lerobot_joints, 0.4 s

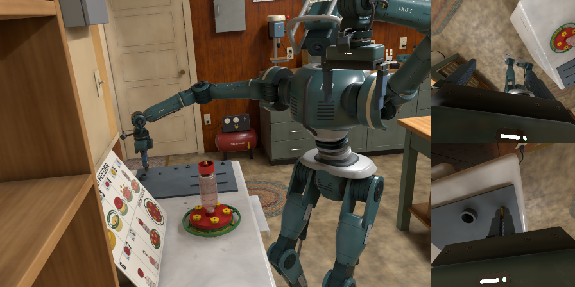R joints 87 65 -111 43 -73 74 -163, 452 -640 44, 0 0 -100, -67 -74 0, 4. L joints -22 142 39 78 135 -103 22, 435 318 444, 0 0 -100, 0 -100 0, 110. Torso joints 421. Base. Camera 1187 716 653, -61 -72 -34, -74 67 -8
{"right_j1.pos": 87.2, "right_j2.pos": 65.2, "right_j3.pos": -110.6, "right_j4.pos": 42.9, "right_j5.pos": -73.4, "right_j6.pos": 73.5, "right_j7.pos": -162.6, "right_grip.pos": 4, "left_j1.pos": -22.4, "left_j2.pos": 141.7, "left_j3.pos": 39.5, "left_j4.pos": 78.0, "left_j5.pos": 135.4, "left_j6.pos": -102.6, "left_j7.pos": 21.6, "left_grip.pos": 100, "t1.pos": 420.9, "forward.pos": 0.0, "left.pos": 0.0, "turn_left.pos": 0.0}

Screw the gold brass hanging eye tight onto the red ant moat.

{"right_j1.pos": 97.8, "right_j2.pos": 68.9, "right_j3.pos": -114.5, "right_j4.pos": 55.7, "right_j5.pos": -77.9, "right_j6.pos": 77.4, "right_j7.pos": -156.7, "right_grip.pos": 0, "left_j1.pos": -22.3, "left_j2.pos": 141.7, "left_j3.pos": 39.3, "left_j4.pos": 78.0, "left_j5.pos": 135.5, "left_j6.pos": -102.6, "left_j7.pos": 21.5, "left_grip.pos": 100, "t1.pos": 420.7, "forward.pos": -0.2, "left.pos": -0.1, "turn_left.pos": 0.0}
